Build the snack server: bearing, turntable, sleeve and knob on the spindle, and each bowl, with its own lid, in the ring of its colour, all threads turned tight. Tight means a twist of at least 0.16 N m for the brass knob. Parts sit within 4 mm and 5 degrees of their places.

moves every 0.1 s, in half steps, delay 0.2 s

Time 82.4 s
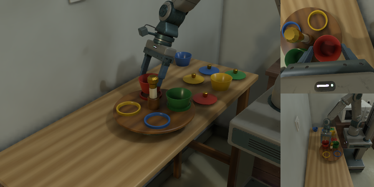C530 R506622483467591476443501582082e583508466

R500518500
R500512500
hold
hold
hold
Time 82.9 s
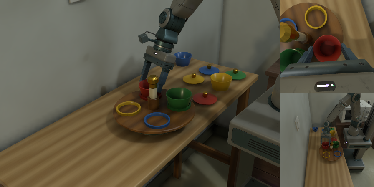C530 R506627483466591476443500582082e579509467

R500500500500500500519
hold
hold
R500500500
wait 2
R509480509
R519462522500502500500
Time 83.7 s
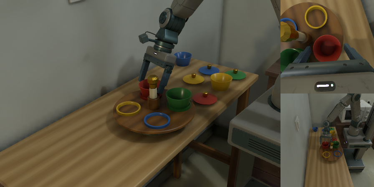C530 R506627483466591476443500582101e579509467

R534458555502510499500
R544468583501518497500
R547482604500528496500
R545492609500534496500
R543502610501540493500
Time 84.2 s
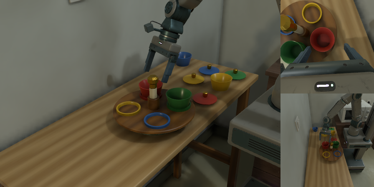C530 R512620493465591479448500585101e586506469

R543506610501540493500
R543510610502540495500e482510519
R541512609500540496500
R541514609502540495500
R542516611502540495500
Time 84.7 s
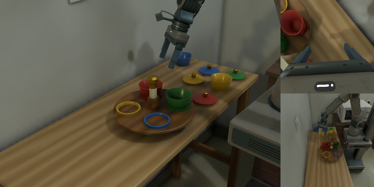C530 R523620521465593491479502598101e586507474

R542518611502540495500
R541520609502542495500
R541520609502542495500
R543520608502540495500
R543522608502538495500
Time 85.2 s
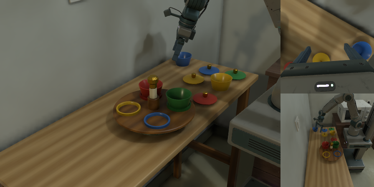C530 R534624548468595504514501599101e578512483

R540524603500534496500
R534522584501522497500
R525516559502510499500
R513508529
R504502509
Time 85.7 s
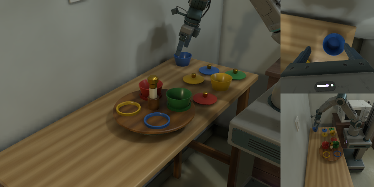C530 R544630574475596513543500590101e570522495

R500500500500500500500
hold
hold
R498514501
R496526502
R496536502
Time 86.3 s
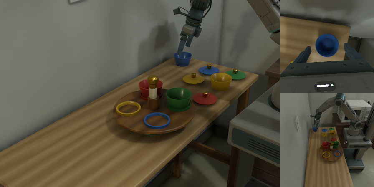C530 R546631578475596513544499590101e570523498

R496534500
R497528499
R496518502498500501500
R498510501
hold
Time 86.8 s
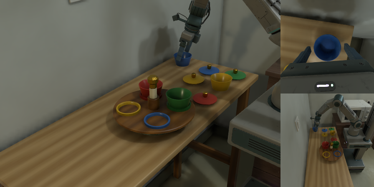C530 R545638578475596513544499590101e568527501

hold
R502498499500500500477
hold
hold
hold
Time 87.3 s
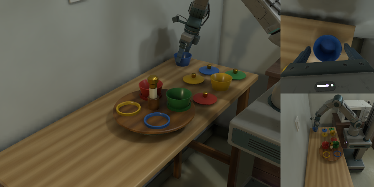C530 R545640578475596513544500590090e568528502

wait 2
R500480496500500500492e497492484
R502458486
R499438459500496500500
R494432430500490500500
R489434408500480500500
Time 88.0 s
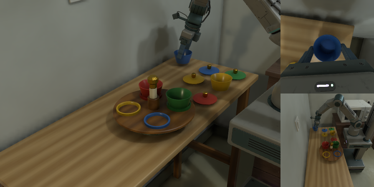C530 R545634576475596513544500590082e568526500

R487438398499470498500
R486444397499464498500
R484448393500462500500
R482450392500460500500
R482452392497460499500
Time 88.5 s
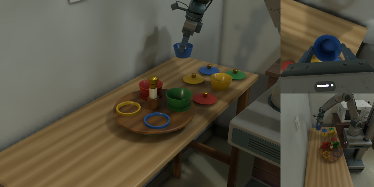C530 R542618552473596507523499597081e580512482

R482454392497460499500
R481458390498460501500
R481458390498462501500
R480460388500462500500
R480462388499460498500
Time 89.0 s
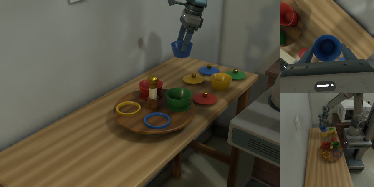C530 R537607525472596497488500599081e598502470

R480464388499460498500
R477466387498460501500
R477468387498460501500
R477472387498462501500
R473474387497462499500
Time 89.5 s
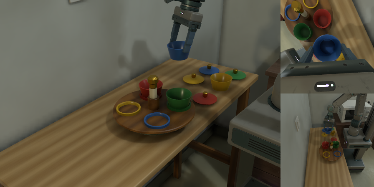C530 R531598496475596487455500589081e614500466

R472478385498460501500
R470480386500460500500
R468488387500462500500
R465496389498462501500
R462510392498462501500
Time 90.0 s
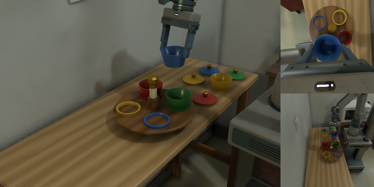C530 R525592468481596480428500569081e616499464

R456522399498464501500
R450548419500472500500e422518459
R448572444500480500500
R464594470
R483600492
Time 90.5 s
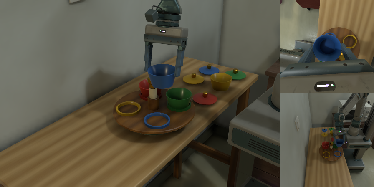C530 R514598444488596475411501545081e602501457

R497586503498500501500
R500562504
R501532502
hold
hold
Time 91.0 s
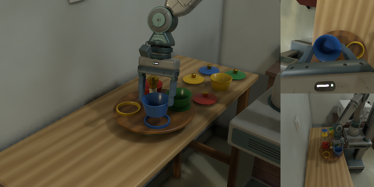C530 R510619441489596473409501542081e586507452

hold
hold
R501514502
R502528504503500501500
R502532504
R501526502
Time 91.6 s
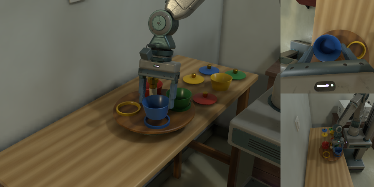C530 R510621441489596474409501542081e585507452

R501520502
R500518500
R500510500
R500504500
hold
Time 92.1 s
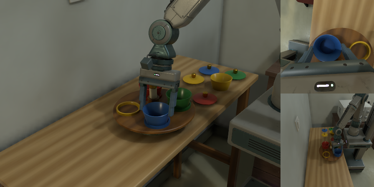C530 R510627442489596474409500542081e581509451

hold
R500502500500500500521
hold
hold
hold
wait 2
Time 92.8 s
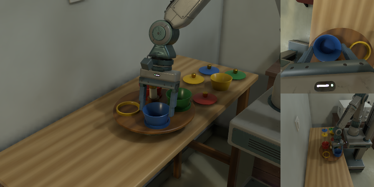C530 R510627442488596474409500542098e581509451

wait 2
R502480505
R506456513
R509426520
R514408526
R520402535
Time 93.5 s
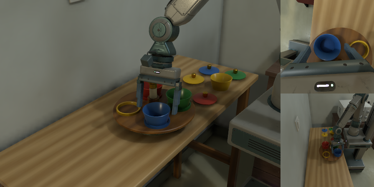C530 R511623443488596474409500542102e583508452

R530410546500502500500
R546438563500508500500
R563470577500512500500
R573498583499516498500
R573514583501518497500
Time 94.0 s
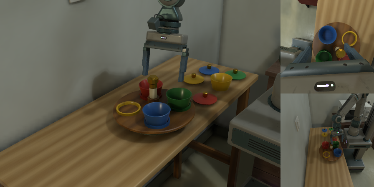C530 R517602453487596475410500544102e601502459

R572526581502518499500
R571532580502518499500
R573536579500518500500
R571540578500518500500
R571542578502518499500
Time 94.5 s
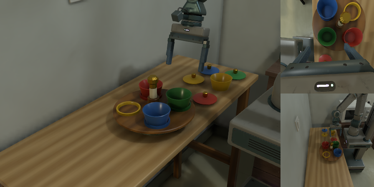C530 R536605474484596477418500557102e615500465

R571542578502520499500
R570544576502520499500
R570546576500518500500
R570548576501518497500
R570546576502518499500
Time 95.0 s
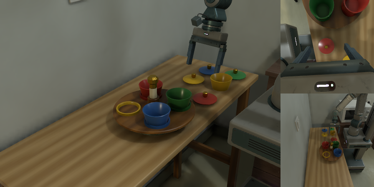C530 R554616493480596480429500570102e619499467

R569546574502518499500e436508518
R565544571502514499500e426512525
R551534558502508499500
R537522543500504500500
R519510522
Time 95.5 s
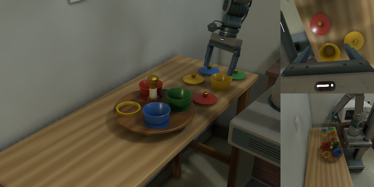C530 R571627512477596483440500580102e605501472

hold
hold
R500500500
hold
R499508498
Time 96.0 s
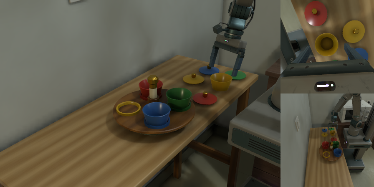C530 R576630517477596483441500581102e600503476

R498520496
R498532495
R496534495499502498500
R497530493
R498524495
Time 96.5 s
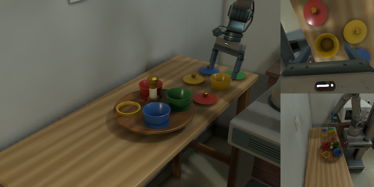C530 R576634517477596484441500581102e596504477

R499516498
hold
hold
hold
R500500500500500500477
